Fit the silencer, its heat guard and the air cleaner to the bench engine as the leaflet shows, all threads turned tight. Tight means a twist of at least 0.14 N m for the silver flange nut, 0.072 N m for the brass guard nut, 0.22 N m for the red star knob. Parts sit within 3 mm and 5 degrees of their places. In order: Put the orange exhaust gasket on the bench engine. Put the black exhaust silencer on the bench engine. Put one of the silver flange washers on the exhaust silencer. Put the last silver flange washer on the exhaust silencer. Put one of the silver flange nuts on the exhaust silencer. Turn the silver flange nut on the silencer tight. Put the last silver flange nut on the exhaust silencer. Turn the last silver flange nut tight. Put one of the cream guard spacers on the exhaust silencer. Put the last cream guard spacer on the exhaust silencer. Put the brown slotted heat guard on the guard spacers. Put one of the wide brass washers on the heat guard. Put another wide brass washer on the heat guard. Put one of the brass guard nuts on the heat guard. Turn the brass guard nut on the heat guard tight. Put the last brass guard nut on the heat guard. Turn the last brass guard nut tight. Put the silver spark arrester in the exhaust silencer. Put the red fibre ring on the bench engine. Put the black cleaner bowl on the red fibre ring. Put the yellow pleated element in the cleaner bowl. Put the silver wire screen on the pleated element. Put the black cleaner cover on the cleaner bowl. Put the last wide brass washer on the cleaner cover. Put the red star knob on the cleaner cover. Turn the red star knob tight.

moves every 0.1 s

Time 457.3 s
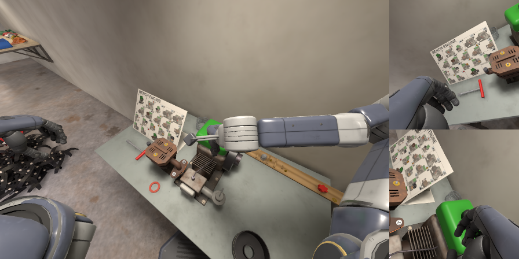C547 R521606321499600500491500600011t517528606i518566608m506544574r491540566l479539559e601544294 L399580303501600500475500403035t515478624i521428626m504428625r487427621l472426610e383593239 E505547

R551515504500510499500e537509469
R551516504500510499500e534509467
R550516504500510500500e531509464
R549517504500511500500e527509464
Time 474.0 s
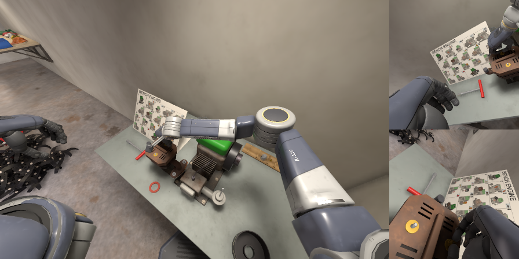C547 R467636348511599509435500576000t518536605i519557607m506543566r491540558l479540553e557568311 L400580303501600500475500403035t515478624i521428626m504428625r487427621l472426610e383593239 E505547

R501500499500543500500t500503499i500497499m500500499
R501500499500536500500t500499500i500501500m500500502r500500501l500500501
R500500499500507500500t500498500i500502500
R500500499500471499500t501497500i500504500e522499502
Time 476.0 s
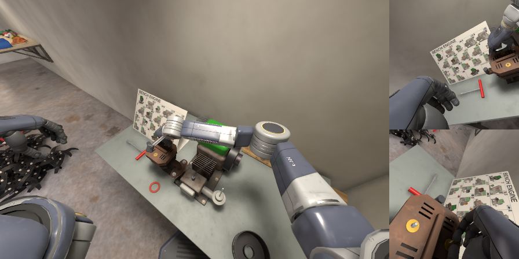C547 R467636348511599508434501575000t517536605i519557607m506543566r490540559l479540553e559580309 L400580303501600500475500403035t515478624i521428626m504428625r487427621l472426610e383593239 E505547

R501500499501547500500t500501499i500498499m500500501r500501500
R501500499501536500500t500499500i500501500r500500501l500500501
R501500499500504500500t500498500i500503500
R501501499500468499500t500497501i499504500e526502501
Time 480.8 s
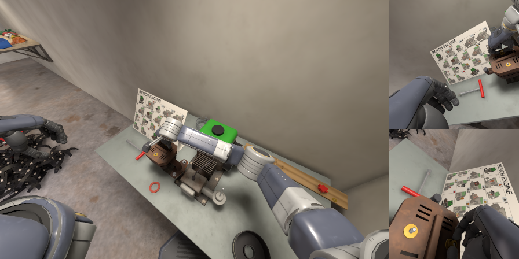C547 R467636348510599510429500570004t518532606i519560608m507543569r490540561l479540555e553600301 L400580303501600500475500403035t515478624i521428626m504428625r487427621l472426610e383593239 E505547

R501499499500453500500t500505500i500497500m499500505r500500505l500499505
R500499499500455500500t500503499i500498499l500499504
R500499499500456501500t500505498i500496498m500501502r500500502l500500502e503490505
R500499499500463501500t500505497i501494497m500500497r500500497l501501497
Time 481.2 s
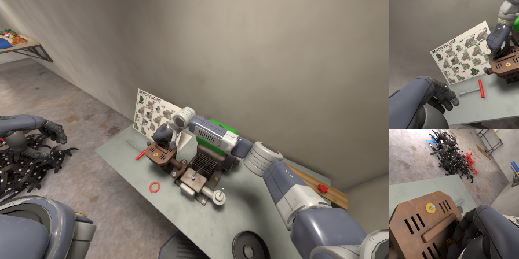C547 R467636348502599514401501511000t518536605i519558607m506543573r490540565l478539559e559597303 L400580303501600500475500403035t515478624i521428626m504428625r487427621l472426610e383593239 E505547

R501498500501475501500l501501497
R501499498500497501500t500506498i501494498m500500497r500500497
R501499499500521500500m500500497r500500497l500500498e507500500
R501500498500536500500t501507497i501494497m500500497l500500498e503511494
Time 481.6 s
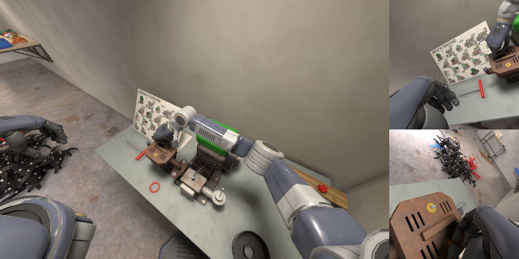C547 R467636348503599514402500519000t517536606i519557607m506543568r491540561l479540555e559596303 L400580303501600500475500403035t515478624i521428626m504428625r487427621l472426610e383593239 E505547

R501500499500542500500i501493497m500500497r500500497l500500498e493519490
R501500499500546500500m500500497r499501497l500501498
R501500499500549500500m500500497l500501498
R501500499500550500500t501505498i501495497r500500499
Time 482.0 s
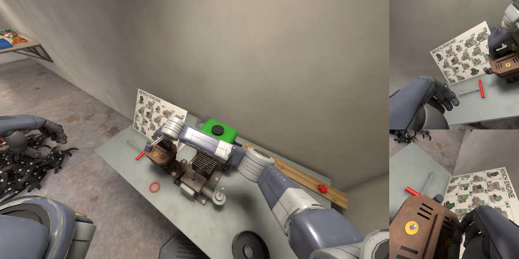C547 R467636348510599509431500572000t518536606i518557608m506543565r490541558l478541553e553602301 L400580303501600500475500403035t515478624i521428626m504428625r487427621l472426610e383593239 E505547

R501500499500544499500t500502499i500498499m500500501r500500501l500499500
R501500499501530499500t500499500i500501500m500500502r501499501l500499501
R501500499501496500500t500498500i500503500r500500501e503499501
R501500499500463500500t501497501i500504500e528501503
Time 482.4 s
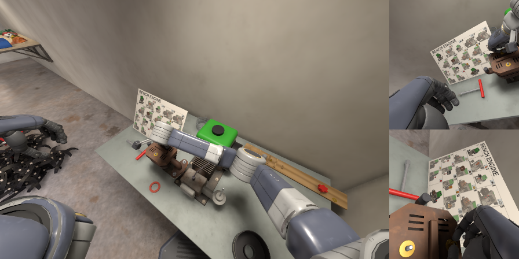C547 R467636348513599506460500592001t517535606i518558608m506543566r491540559l478540553e547601300 L400580303501600500475500403035t515478624i521428626m504428625r487427621l472426610e384593239 E505547

R502500499500451499500
R502500499500451500500t500499500i500499500m500500503r500500502l501500503
R500499499500452500500t500501500i500499500m500500508r500500507l501499506
R500498500500454500500t500504498i500496498m500500506r500500506l501499505
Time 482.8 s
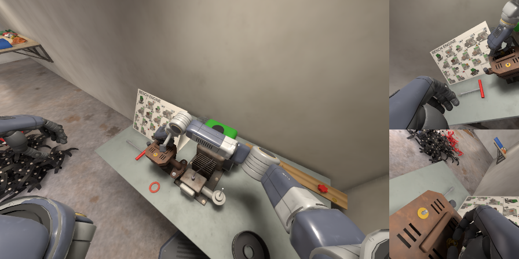C547 R467636348507599513409501542003t518533606i518560608m506543569r491540561l479539556e557601301 L400580303501600500475500403035t515478624i521428626m504428625r487427621l472426610e383593239 E505547

R500498499500459501500t501507497i501494497m500501500r499501501l500501500e501487507
R500499499500469502500t501508497i501493497m500500497r500500497l501500497
R501499500500485501500i501495498m500500497r500500497l501500497
R501499499500509500500m500500497r500500497l501500498
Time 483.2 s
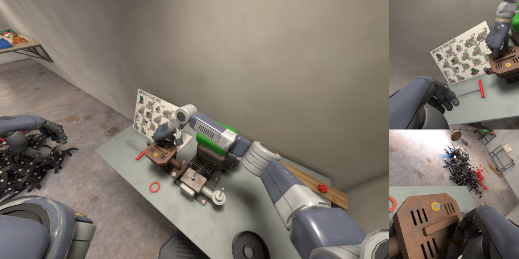C547 R466636348500599514400500500000t519536606i519557607m506543569r490540562l479539555e557597303 L400580303501600500475500403035t515478624i521428626m504428625r487427621l472426610e383593239 E505547

R501500499500529500500t500507497i501494497m500500497r500500497l500500498
R501500499500540500500m500500497l500500498e498517490
R501500499500544500500m500500497r500501497l500500498
R501500499500548500500
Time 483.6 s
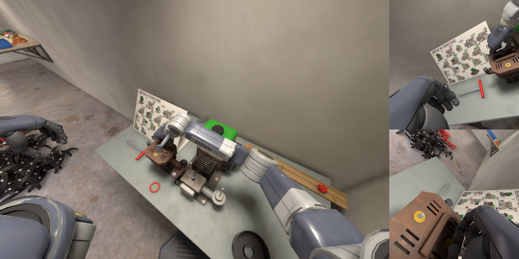C547 R467636348508599511418500558000t518536606i519557607m506543565r490541558l479539553e556603300 L400580303501600500475500403035t515478624i521428626m504428625r487427621l472426610e383593239 E505547

R501500499500551500500
R501500499500547500500t500504498i500497498
R501500500500539500500t501500500i500499500m500500501r500499501l500500501
R501500500500514500500t500498500i500502500
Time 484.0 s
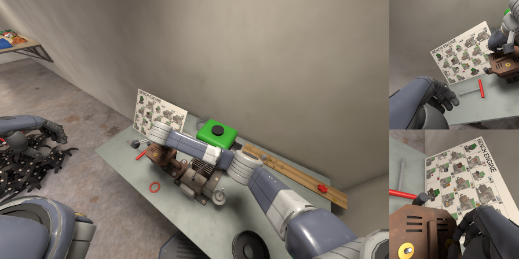C547 R467636348513599505467500594000t518535606i519557607m506543565r491541558l479540553e544603299 L400580303501600500475500403035t515478624i521428626m504428625r487427621l472426610e384593239 E505547

R501500499500478499500t500497500i499503500
R502501499500455499500t500498500e531503503
R502500499500450500500i500502500
R501499499500451501500t500504501i500497501m500500509r500500507l500500506
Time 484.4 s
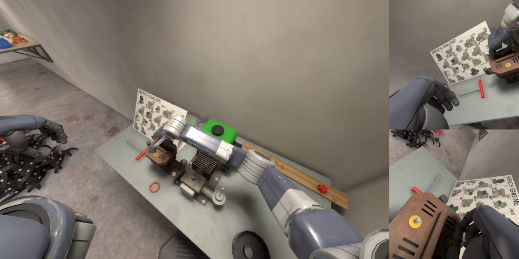C547 R467636348509599511418501557004t518533606i518560607m506543566r491540559l479539554e554603299 L400580303501600500475500403035t515478624i521428626m504428625r487427621l472426610e383593239 E505547

R500498499500453501500t500502500i500499500m500500508
R499498499500454501500t500504498i500496498m500500504r499501504l500500503e503486508
R500498499500463501500t500505496i501494496m500500497r499501498l501501498
R501498499500476501500t501506496m500500497
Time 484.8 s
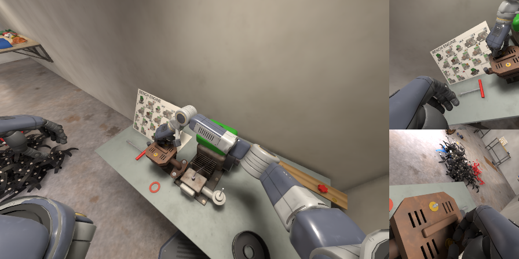C547 R467636348500599514400500501000t518537605i519558606m507543570r490541563l479540557e556599302 L400580303501600500475500403035t515478624i521428626m504428625r487427621l472426610e383593239 E505547

R501499498500499500500t501506498i501495498m500500497r500500497e501497502
R501499498500523500500i501494498m500500497r500500497l500500498
R501500498500536500500m500500497l500500498e504510494
R501500498500542501500t501506497i501493497m500500497r500501497l500500498
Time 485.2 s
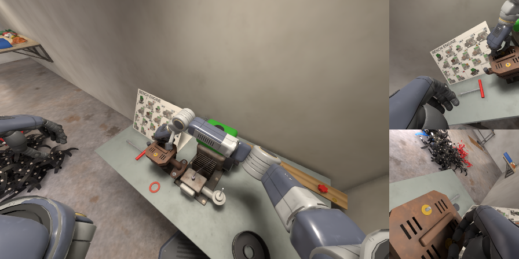C547 R467636348505599513406500535000t517537606i518558607m507543567r490541560l479540554e558600301 L400580303501600500475500403035t515478624i521428626m504428625r487427621l472426610e383593239 E505547

R501500499500545500500m500500497r500501497l500501498
R501501499500548500500
R501500499500550500500t501505498i501495498l500500499
R501500499500544500500t500502499i500498499m500500501r500500501l500499500
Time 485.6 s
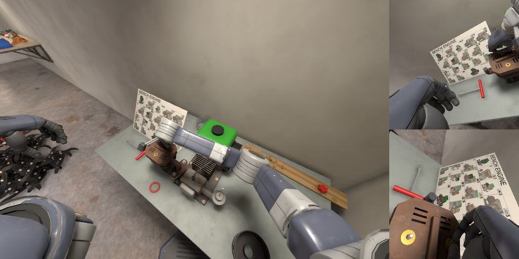C547 R467636348512599507446500584000t517536606i518557607m507543565r490541558l478541553e549603300 L400580303501600500475500403035t515478624i521428626m504428625r487427621l472426610e383593239 E505547

R501500499501530500500t500499500i500501500l500499501
R501500499501496499500t500498500i499503500e502499501
R501501499500463499500t501497500i500504500
R502500500500451500500
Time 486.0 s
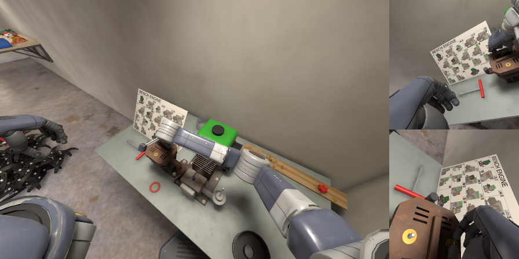C547 R467636348512599508444500583002t517535606i518560607m507543566r490541559l478540554e550603300 L400580303501600500475500403035t515478624i521428626m504428625r487427621l472426610e384593239 E505547

R501499499500451500500t500499500i500500501m500500503r500499503l501500502e525497503
R500499499500453500500t500501500i500499500m500500509r500499507l501499506
R500499499500455501500t500504499i500497499m500500507r500499505l501499504
R500498499500459501500t500500501i500499499m500501505r500500504l500499504e501487508
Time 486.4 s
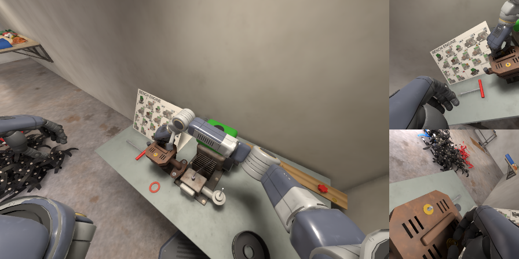C547 R467636348503599514402501518001t517535605i518559607m507543573r490540564l479539558e557601301 L400580303501600500475500403035t515478624i521428626m504428625r487427621l472426610e383593239 E505547

R500498500500469501500t500502499i500497499m500501500r500500501l500500501
R501499500500485501500t501504498i501495498m500500497r500501498l500501498
R501499499500509500500t501507497i501494497r500500497l501501497
R501499498500529500500m500500497r500500497
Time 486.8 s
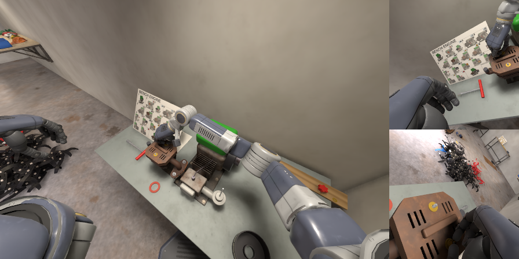C547 R467636348502599514401501512000t518536605i519557607m507543571r490541563l479540557e557598302 L400580303501600500475500403035t515478624i521428626m504428625r487427621l472426610e383593239 E505547

R502500498500539500500i501494498m500500497r500500497l501501498
R501500498500543500500t501506497m500500497l500500498
R501500498500546500500m500500497r500500497l500500498
R501500499500549500500t501507497i501493497m500500497r500500497l500500498
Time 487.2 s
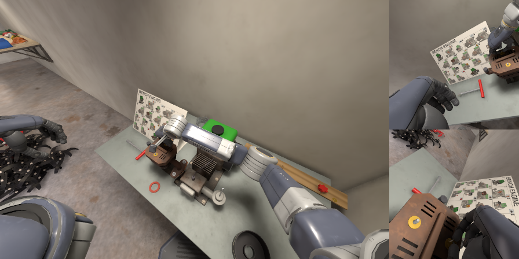C547 R467636348510599509429500571000t517536605i519557607m507543567r490541560l479540554e555601301 L400580303501600500475500403035t515478624i521428626m504428625r487427621l472426610e383593239 E505547

R501500499500548500500t501504498i501496498m500500499r500500499
R501500499501541500500t500501500i500499500m500500501r500500501l500500501
R501500499501529500500t500499500i500502500m500500502
R501500499500514499500t500497501i499503500
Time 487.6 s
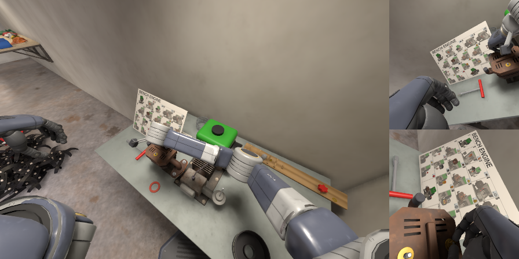C547 R467636348513599504474500597000t517535606i519558607m507543567r490541560l478540555e544601300 L400580303501600500475500403035t515478624i521428626m504428625r487427621l472426610e383593239 E505547

Ri500503500r500500501
hold
Rt501499499i500501500
R500499499500489500500
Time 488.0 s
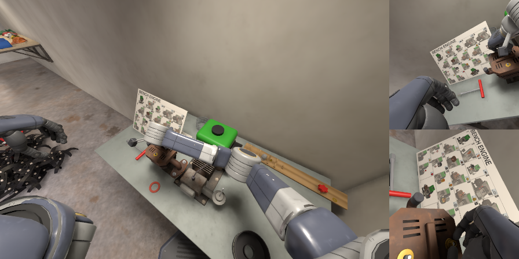C547 R468636347514599503475500597004t517533606i518560607m507543568r490540561l478540555e542600300 L400580303501600500475500403035t515478624i521428626m504428625r487427621l472426610e383593239 E505547

R500500499500467500500m500500501r500500501l501500501e527503502
R501500499500453500500t500499500i500501500m500500504r500500502l500500502
R502499499500451501500t500499501m500500505r500500503l501499503
R501499499500452501500t499503501i500496500m499500505r500500504l500499504
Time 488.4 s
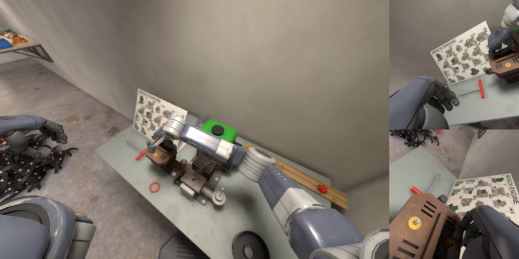C547 R467637348509599511419501559005t518532606i518561607m507543572r490540563l479539557e554602300 L400580303501600500475500403035t515478624i521428626m504428625r487427621l472426610e383593239 E505547

R500499499500453501500t500504501
R499498499500455501500t500504500e506487507
R500498499500463501500t500501500i500501500
R501498499500474501500t500501499i500498499l500500499
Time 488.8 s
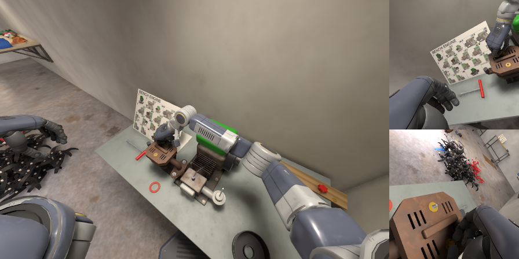C547 R466636348501599514400500502001t517535607i518559608m506543574r490540566l479539560e557598303 L400580303501600500475500403035t515478624i521428626m504428625r487427621l472426610e383593239 E505547

R501499499500494501500t500503497i501495497m500500497r500500497l501500497
R501499499500518500500t501506496i502492496e507501499
R501500498500535500500i501494497m500500497e503512494
R502500498500542500500t501506497i501493497m500500497r500500497l501500497e494520489
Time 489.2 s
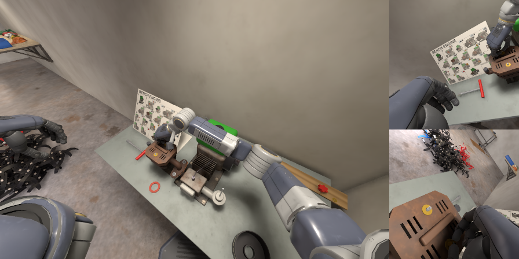C547 R467636348505599513406500533000t517536605i519557607m506543571r491540563l479539557e558599302 L400580303501600500475500403035t515478624i521428626m504428625r487427621l472426610e383593239 E505547

R502500498500546500500m500500497
R501500499500549500500m500500497r500500497
R501500499500550500500t501505498i501494497l500500498
R501500499501545500500t500502499i500498499m500500501r499500500l500501500
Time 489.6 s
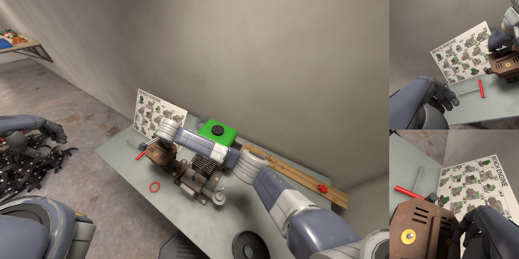C547 R467636348512599506451500587000t517536605i519557607m506543567r491540560l479539554e550603299 L400580303501600500475500403035t515478624i521428626m504428625r487427621l472426610e383593239 E505547

R501500499501533499500t500499500i500501500r500500501l500500501
R501500499500500499500t500498500i499503500
R501500499500466499500t501497500i500504500e526502502
R502500499500452500500
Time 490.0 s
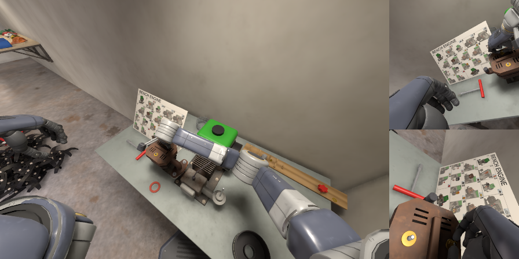C547 R467636348512599508438501579003t517533605i518560607m506543569r491540561l479539555e549603299 L400580303501600500475500403035t515478624i521428626m504428625r487427621l472426610e384593239 E505547

R502500499500451500500
R501499499500452501500t500504501i500496501m500500505r499500505l500500505
R499498499500453501500
R499499499500457501500i500496500e502485509
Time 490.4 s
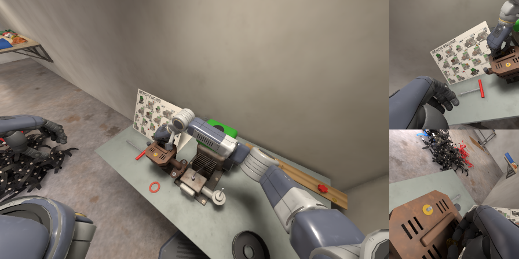C547 R467637348505599513404501527001t517535606i518558609m506543573r490540565l479539559e556602300 L400580303501600500475500403035t515478624i521428626m504428625r487427621l472426610e383593239 E505547

R500499499500468501500t500499500i500499499l500500501
R501499500500484501500t501501498i501497498r500500499l500500499
R501499499500509500500t500504497i501494497m500500497r500500497l501500497
R501499498500529500500t500507496i501492496
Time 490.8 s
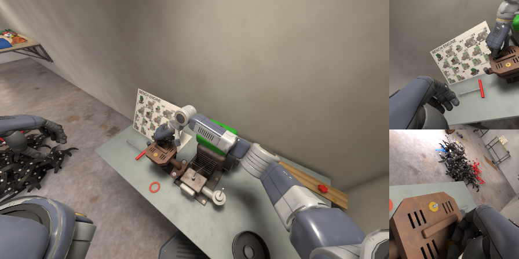C547 R466636348502599513401501512000t518535605i519556608m506543572r490540564l479539558e557599302 L400580303501600500475500403035t515478624i521428626m504428625r487427621l472426610e383593239 E505547

R502499498500539500500m500500497r500500497l501501497
R502499499500543500500t501507497i501492496m500500497r500500497l501500497
R502499499501546500500m500500497
R502499499501550500500m500500497r500500497l500500498
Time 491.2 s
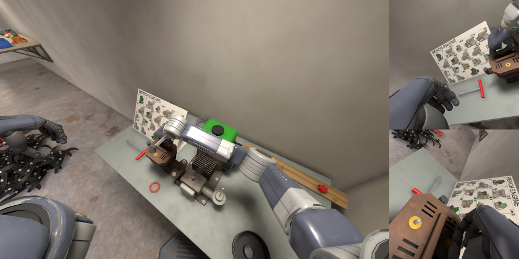C547 R467636348510599509429500571000t517536605i518557608m506543568r490540561l479539555e555602300 L400580303501600500475500403035t515478624i521428626m504428625r487427621l472426610e383593239 E505547

R501499499500548500500t501504499i501495498m500500499r500500499
R501499499500540500500t500500499i500499500m500500502r500500501l500500501
R501499499501518500500t500499500i500502500
R501500499501481499500t500497500i500503500
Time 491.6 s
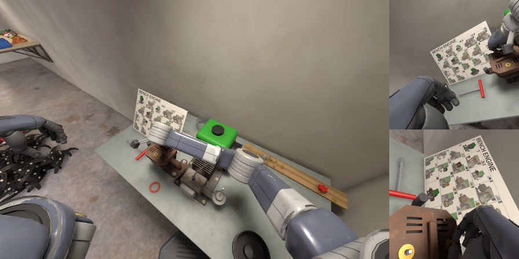C547 R467636348513599505462500592000t517535605i518558609m506543570r490540561l479539555e545602300 L400580303501600500475500403035t515478624i521428626m504428625r487427621l472426610e384593239 E505547

R502500499500456499500t500496500i499504499
R502500499500450500500e530499503
R501499499500451500500t500504501i500497500m500500504r500500505l500500504
R500499499500454500500t501504501
